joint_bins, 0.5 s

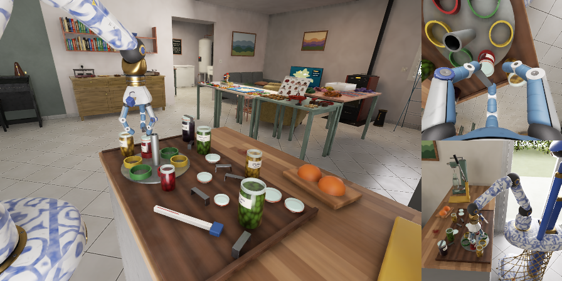R joints -29 24 7 96 -3 61 -84, 449 261 121, 0 0 -100, -50 87 0, 47, tips 0 -33 146, 26 15 146, -27 17 146. Torso joints 570. Base. Camera 244 -432 366, 54 75 -38, 81 -58 3

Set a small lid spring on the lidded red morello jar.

128 131 128 130 128 123 129 79 128 126 129 130 129 129 125 129 129 128 128 128 128
